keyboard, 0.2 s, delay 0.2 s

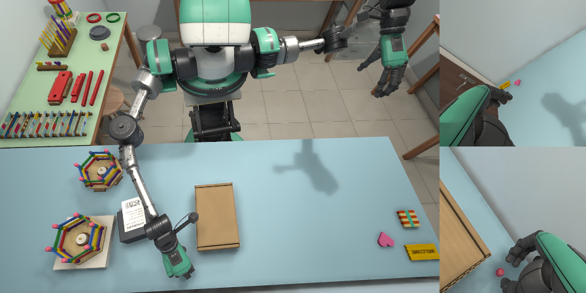R -105 863 21, 0 100 1, 47 1 -88, 24, tips 15 27 125, 23 66 126, 6 66 126, -10 40 66, -21 39 60. L 492 512 530, 0 100 -1, -20 1 98, 96, tips 15 12 123, 21 -106 124, 4 -106 125, -13 -107 122, -28 -104 102. Base. Camera 912, 1 88 48, 100 -1 0

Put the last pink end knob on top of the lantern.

-
